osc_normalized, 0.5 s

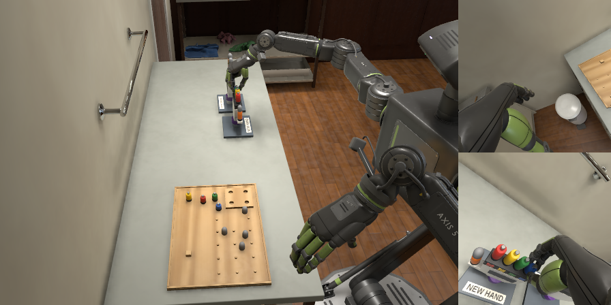R 336 -728 170, 2 0 -100, 95 -32 2, 8, tips 14 37 123, 26 61 126, 6 59 125, -10 43 56, -22 42 51. L 455 222 336, 0 0 -100, -100 0 0, 96, tips 15 12 123, 21 -106 124, 4 -106 125, -13 -107 122, -28 -104 102. Base. Camera 758 646 949, -21 -76 -61, -96 28 -1

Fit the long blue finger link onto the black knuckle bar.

[0.002, -0.001, 0.003, 0.000, 0.000, 0.000, 0.46, -0.019, -0.237, 0.073, 0.027, 0.164, 0.029, 0.002, 0.145, 0.035, 0.003, 0.004, 0.017, 0.003, -0.008, 0.017, 0.000, 0.002, 0.000, 0.000, 0.000, 0.000, -1.00, 0.000, 0.000, 0.000, 0.000, 0.000, 0.000, 0.000, 0.000, 0.000, 0.000, 0.000, 0.000, 0.000, 0.000, 0.000, 0.000, 0.000, 0.000]
